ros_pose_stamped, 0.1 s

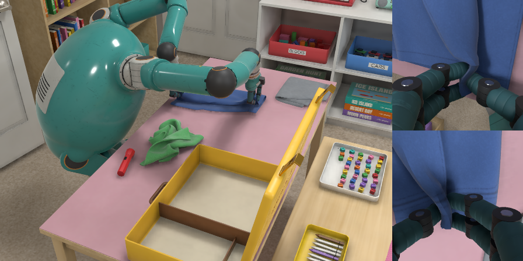R 531 -272 38, 31 25 -92, 71 59 40, 1, tips 0 -21 143, 12 -4 144, -12 -4 144. L 280 -102 44, 30 26 -92, -70 -59 -40, 0, tips 0 15 143, 12 3 144, -12 4 143. Base. Camera -351 -1572 978, 35 74 -58, 90 -44 -1
right_pose: {position: {x: 0.5308, y: -0.2716, z: 0.0377}, orientation: {x: 0.416, y: 0.886, z: 0.183, w: 0.088}}
right_gripper: {position: 0.0005}
right_thumb: {thumb_x: 0.0000, thumb_y: -0.0212, thumb_z: 0.1432}
right_index: {index_x: 0.0115, index_y: -0.0036, index_z: 0.1440}
right_middle: {middle_x: -0.0115, middle_y: -0.0035, middle_z: 0.1440}
left_pose: {position: {x: 0.2805, y: -0.1019, z: 0.0444}, orientation: {x: -0.887, y: 0.414, z: -0.082, w: 0.186}}
left_gripper: {position: 0.0000}
left_thumb: {thumb_x: 0.0000, thumb_y: 0.0155, thumb_z: 0.1432}
left_index: {index_x: 0.0115, index_y: 0.0028, index_z: 0.1441}
left_middle: {middle_x: -0.0115, middle_y: 0.0037, middle_z: 0.1433}
base: {forward: 0.0000, left: 0.0000, turn_left: 0.000}

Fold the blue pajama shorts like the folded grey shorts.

right_pose: {position: {x: 0.5295, y: -0.2719, z: 0.0328}, orientation: {x: 0.416, y: 0.885, z: 0.187, w: 0.088}}
right_gripper: {position: 0.0000}
right_thumb: {thumb_x: 0.0000, thumb_y: 0.0074, thumb_z: 0.1290}
right_index: {index_x: 0.0115, index_y: -0.0241, index_z: 0.1302}
right_middle: {middle_x: -0.0115, middle_y: -0.0241, middle_z: 0.1302}
left_pose: {position: {x: 0.2792, y: -0.1023, z: 0.0344}, orientation: {x: -0.886, y: 0.413, z: -0.086, w: 0.190}}
left_thumb: {thumb_x: 0.0000, thumb_y: -0.0127, thumb_z: 0.1270}
left_index: {index_x: 0.0115, index_y: 0.0236, index_z: 0.1309}
left_middle: {middle_x: -0.0115, middle_y: 0.0222, middle_z: 0.1314}
